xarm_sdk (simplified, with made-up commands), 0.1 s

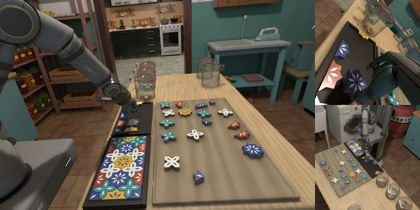R 343 368 833, 1 1 -100, 39 92 2, 38, tips 13 4 105, 13 73 105, 6 36 62. Base. Camera 492 -325 1223, -4 90 -44, 100 1 -8
arm.set_servo_cartesian([342.8, 367.9, 832.9, 179.1, 0.1, 156.8])
arm.set_gripper_position(399)
arm.move_thumb(13.3, 4.4, 104.6)
arm.move_index(12.8, 73.4, 105.5)
arm.move_middle(5.6, 36.2, 62.1)
base.move(0.0, 0.0, 0.0)

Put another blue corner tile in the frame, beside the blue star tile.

arm.set_servo_cartesian([342.3, 367.7, 849.3, 179.1, 0.2, 156.9])
arm.set_gripper_position(401)
arm.move_thumb(13.2, 4.4, 104.6)
arm.move_index(12.9, 73.6, 105.5)
arm.move_middle(5.6, 36.2, 62.6)
